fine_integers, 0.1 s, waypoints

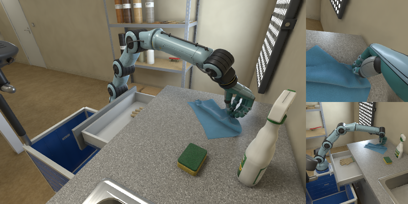R 106 -787 197, 0 0 -100, 65 -76 0, 0, tips 18 48 148, 27 61 150, 4 56 149, -15 57 145, -33 60 130. Camera -535 -755 594, 74 42 -52, 47 -88 -4
10570,-78654,19716,29481,10829,-39,0,1785,4824,14850,2651,6071,14984,407,5645,14879,-1475,5691,14495,-3311,6022,13023

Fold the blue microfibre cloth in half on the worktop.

8173,-77660,20585,27848,13055,-900,65,2286,8789,12825,2226,3726,13893,565,4606,14269,-1475,5696,14500,-3302,6018,13023
